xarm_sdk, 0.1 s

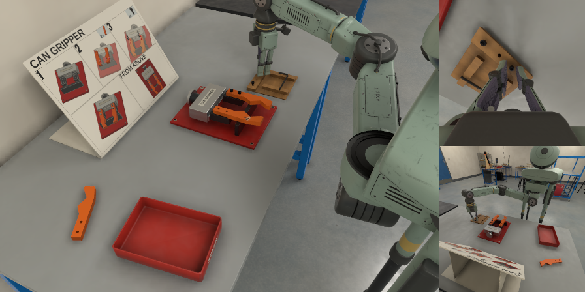R 723 -392 36, 0 0 -100, 83 -55 0, 18. Base. Camera 185 507 712, 44 -55 -71, -79 -62 -2
arm.set_servo_cartesian([722.5, -392.4, 36.5, 180.0, -0.2, 56.6])
arm.set_gripper_position(127)
base.move(0.0, 0.0, 0.0)

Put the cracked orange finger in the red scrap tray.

arm.set_servo_cartesian([722.5, -392.4, 59.3, 180.0, -0.2, 56.6])
